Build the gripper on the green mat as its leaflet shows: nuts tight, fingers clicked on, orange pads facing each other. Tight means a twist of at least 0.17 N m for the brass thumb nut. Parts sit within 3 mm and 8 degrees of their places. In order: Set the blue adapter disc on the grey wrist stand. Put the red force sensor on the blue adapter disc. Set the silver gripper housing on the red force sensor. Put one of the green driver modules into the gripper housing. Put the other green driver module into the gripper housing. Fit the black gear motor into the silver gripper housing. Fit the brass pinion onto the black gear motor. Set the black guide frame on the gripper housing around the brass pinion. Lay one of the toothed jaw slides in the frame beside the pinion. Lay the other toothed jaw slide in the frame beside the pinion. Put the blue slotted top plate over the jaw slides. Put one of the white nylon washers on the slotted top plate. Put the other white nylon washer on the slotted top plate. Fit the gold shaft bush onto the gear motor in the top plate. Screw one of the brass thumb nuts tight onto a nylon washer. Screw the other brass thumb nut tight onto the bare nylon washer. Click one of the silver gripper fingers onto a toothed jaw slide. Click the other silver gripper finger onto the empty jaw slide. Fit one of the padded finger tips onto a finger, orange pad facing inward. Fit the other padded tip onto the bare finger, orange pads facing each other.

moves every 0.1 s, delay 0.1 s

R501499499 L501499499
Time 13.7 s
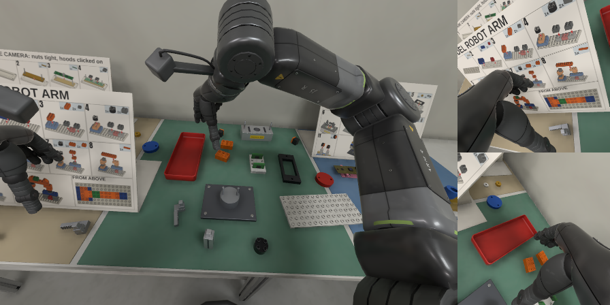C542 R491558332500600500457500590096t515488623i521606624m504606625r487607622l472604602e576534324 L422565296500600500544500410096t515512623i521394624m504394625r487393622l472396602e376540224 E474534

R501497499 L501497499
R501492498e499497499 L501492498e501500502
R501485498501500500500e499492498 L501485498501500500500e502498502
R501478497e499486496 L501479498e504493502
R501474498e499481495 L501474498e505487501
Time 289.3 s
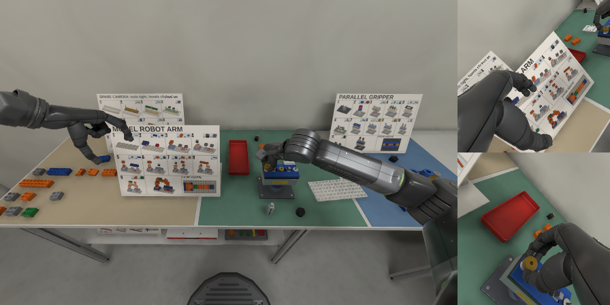C545 R538620351500600500487500599017t515531624i524563626m506563625r490543556l478542550e612581290 L427574326520598495456505410075t515497624i524407625m506407626r490460566l478461559e364554247 E500545

R501499500501531499500t501504499i500498499m500498499 L547526507496494484500t500502500i500502500m500501500r500500501
R501499500500506499500t500499500i500501500m500501500 L548527507496495483500r500500501
R502499500500477499500t500499500i500502500m500502500 L549528506496495483500
R502499499499457500500t500499500i500503500m500502500e531485480 L550527506496494483500
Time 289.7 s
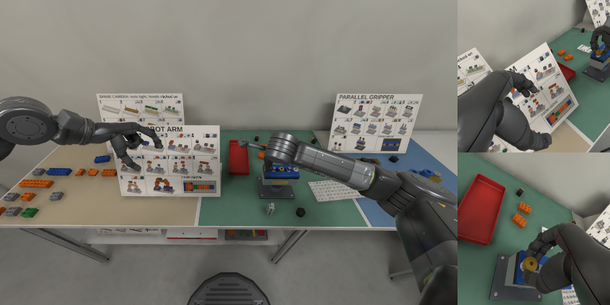C545 R538620350500600500530500595019t515529624i524563625m506563625r490543556l478542550e603583296 L446585329541591492464508407071t515496624i523410625m506409625r490460566l479461559e366557253 E500545

R502500499500447500500t500499500i500503500m500503500 L550527506496494483500
R501499499500444501500t500501500i499496500m500497500r500497511l501498509 L549528507496494483500e512520526
R500499499500446501500m500496500e522481484 L546528507496494483500e513522525
R500498500500449502500i500497500e515471494 L544526507496494484500
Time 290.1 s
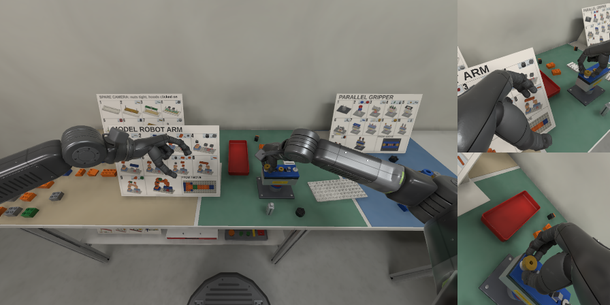C545 R537620351501600499468501595023t515528625i524566626m506565625r490542558l479541552e614578289 L465595332561578490473509404071t515496624i523410625m506410625r490460566l479461559e369565263 E500545

R500498500501465502500i500500499m500495500e509473499 L544526506496494484500
R500498499501487502500t500505499i500496499m500499500 L545527506496494484500
R500498498500512501500t500511497i499493498m500498498r500500497l500500498 L545526505496495484500
R500499497500530500500t500512497i499492498m500498498 L542525505496495485500
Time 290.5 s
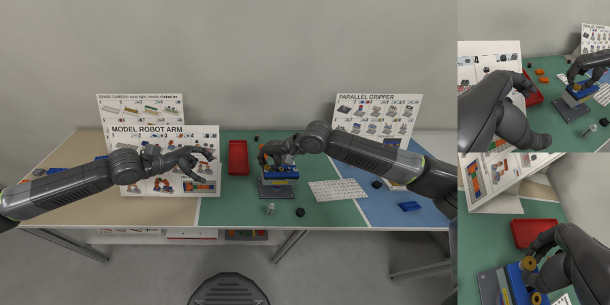C545 R538620351500600500428500570019t515528625i524564626m506561626r490540566l479539559e618569287 L484606335578562491482508402071t515496624i523410625m506410625r490460566l479461559e376577272 E500545

R500499498500542500500t501511497m500496498r500500497l501500497 L541524506497495486500
R499498499500549500500t503511497i498492498m500495498r500500497 L543526506496494485500
R499498499500553500500t504512497i498491498r500500497l501500498 L545527506496494485500
R499498500501556500500t504513496m499495498r500500497l500500498 L545528506496494485500
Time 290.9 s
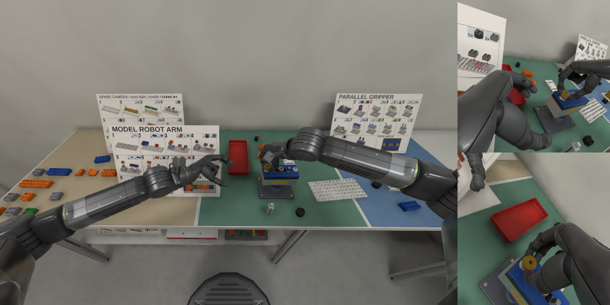C545 R538620350500600499470501595016t513531624i524563626m506561624r490540563l479540556e615571289 L501615337589545493490506401071t515496624i523410625m506410625r490460566l479461559e389598275 E500545

R499498500501549499500t503509498i499494499m500497499r500500499e466510526 L542525507496494486500
Rt500502500i500499500m500499500r500500501l500500501 L539522509497495487500
R500498499500501499500t500499500i500501500m501501500 L534518513498496490500
R500499499499473500500t500499500i500502500m500502500 L527512519499497495500
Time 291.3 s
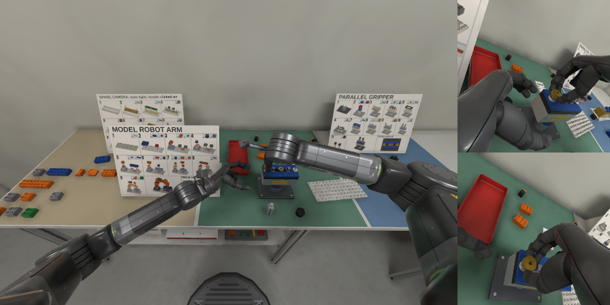C545 R537620351500600500531500595017t513530624i524563626m506561625r490540561l479540555e604576298 L518625341597526498497501400071t515496624i523410625m506410625r490460566l479461559e408618271 E500545

R500499498499455500500t500499500i500503500m500503500 L523506522499498498500
R500499499500447500500t500498500i500503500m500503500e532486475 L520503520
R499499499501445500500t502505499i499495499m500499500r500500504l500499503 L519504514
R499498499501449501500t503511498i499491498m500496499r500501502l500500502e518481486 L515503507
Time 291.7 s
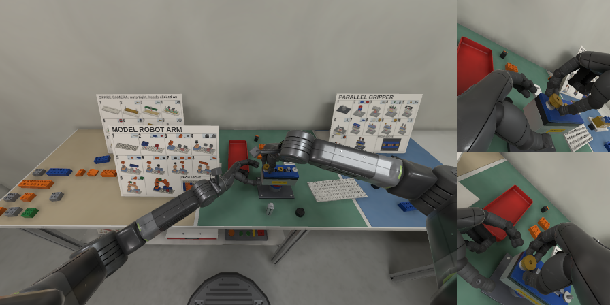C545 R537621350501600499481501598022t513528625i524567626m506564625r490540562l479540556e613573291 L528629349598521500500500400071t515496624i523410625m506410625r490460566l479461559e420620276 E500545

R499498499500453501500t503516496i499489497m499493498r500501498l500501499 L514502502
R499497499500470501500i499489497r500500497l501500497 L511501499
R499497499500489501500t501513496r500500497l501500498 L510501499
R498498498500513501500t501513496i498489497m500497499r500500497l500501498e499511498 L506500499
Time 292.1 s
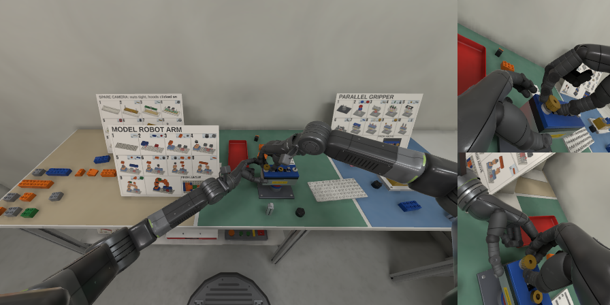C545 R537620350501600500429500571016t515532624i525565626m506560624r490541562l479540556e617567287 L534630351598521500500500400071t515496624i523410625m506410625r490460566l479461559e426621278 E500545

R498498498500532500500l500500498e494526499
R498498498500546500500r500500497l500500498e488530504 Lt500495500i500506500m500505500
R499498499500553500500r500501497l500501498 L499499499t500490500i500512500m500511500
R499498500501555499500 L499499499t500488500i500513500m500512500
